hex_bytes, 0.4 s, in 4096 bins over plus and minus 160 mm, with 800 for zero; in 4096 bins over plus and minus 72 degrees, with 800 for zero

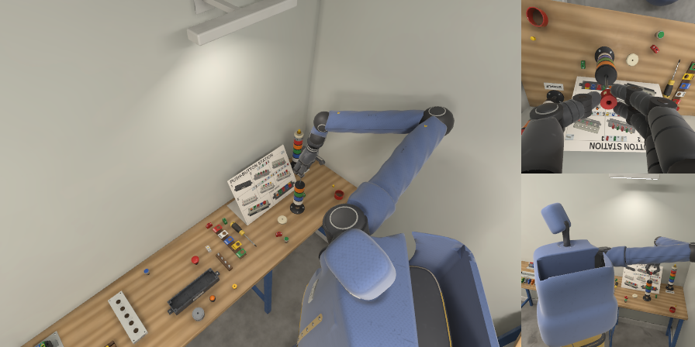R 200 1253 1128, -17 98 8, -70 -6 -72, 15, tips 0 -22 176, 15 13 178, -15 19 178. Base. Camera 2386, -1 75 66, 100 1 0

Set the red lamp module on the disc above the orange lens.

85E7D8A11800800800FF1800800800800800800800800800800800800
